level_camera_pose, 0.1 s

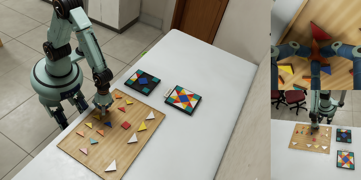R -99 991 791, -1 100 -1, 92 1 -39, 19, tips 0 -18 132, 15 8 131, -15 8 132. Base. Camera 1036, 6 72 69, 100 -8 0
R475748448499600499592501461019t500500500i500500500m500500500 B500500500

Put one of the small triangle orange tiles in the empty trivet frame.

R484748461499600500589501455004t500506496i493496496m508496495
